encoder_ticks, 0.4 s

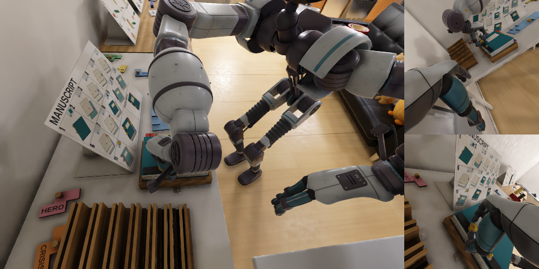R joints 138 -8 -105 70 -88 115 -25, 740 182 83, 0 -4 -100, 14 -99 4, 17, tips 24 32 133, 25 84 135, 9 54 93. L joints 97 116 -57 132 107 -49 -5, 474 479 157, 0 0 -100, -92 39 0, 119, tips 22 14 152, 30 -130 154, 6 -130 154. Torso joints 283. Base. Camera 820 481 614, -37 -52 -77, -86 50 8
3618,1954,850,2846,1047,3354,1766,17,24,32,133,25,84,135,9,54,93,3149,3371,1401,3549,3262,1487,1989,119,22,14,152,30,-130,154,6,-130,154,283,0,0,2048

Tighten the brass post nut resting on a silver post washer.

3649,2075,859,3099,800,3140,1377,16,24,32,133,25,85,135,9,54,92,3147,3372,1407,3549,3265,1485,1989,119,22,14,152,30,-130,154,6,-130,154,281,0,0,2048
